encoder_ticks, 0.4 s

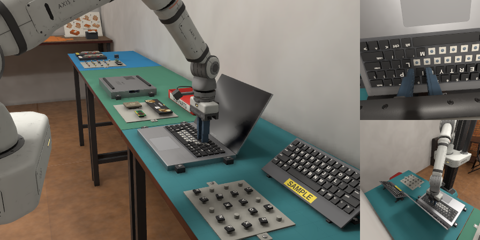R joints -33 62 77 0 42 25, 600 347 835, 0 -1 -100, -14 99 -1, 21. Torso joints 583. Base. Camera 275 -680 1256, 22 92 -32, 97 -23 1
1674,2748,2924,2044,2524,2331,21,583,0,0,2048

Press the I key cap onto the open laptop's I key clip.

1674,2744,2925,2044,2527,2331,21,583,0,0,2048
